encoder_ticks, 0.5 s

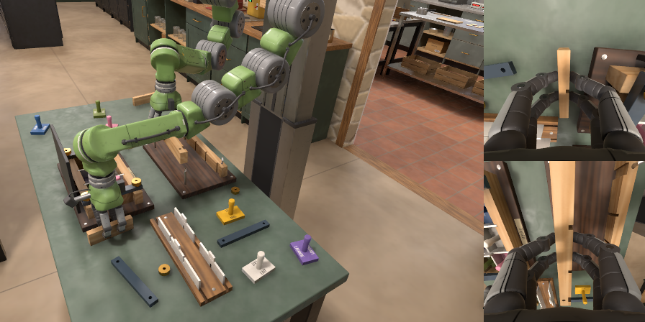R joints -34 -39 86 64 124 142 -18, 367 -11 141, 1 -1 -100, -100 7 -1, 18, tips 18 -17 146, 18 17 146, -18 17 146, -18 -17 146. L joints 1 29 27 33 146 107 -122, 627 208 31, 0 0 -100, 5 -100 0, 10, tips 18 12 146, 18 -14 146, -18 -13 146, -18 13 146. Torso joints 816. Base. Camera 756 907 697, -51 -66 -55, -82 56 9
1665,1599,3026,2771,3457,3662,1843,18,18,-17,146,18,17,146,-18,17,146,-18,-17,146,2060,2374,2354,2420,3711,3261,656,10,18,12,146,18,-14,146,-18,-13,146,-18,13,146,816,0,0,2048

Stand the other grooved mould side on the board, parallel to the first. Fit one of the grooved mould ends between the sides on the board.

1650,1613,2976,2787,3495,3617,1853,3,18,5,135,18,-15,129,-18,-16,128,-18,15,129,2061,2373,2355,2421,3711,3261,655,0,18,-4,138,18,10,134,-18,9,135,-18,-9,135,816,0,0,2048
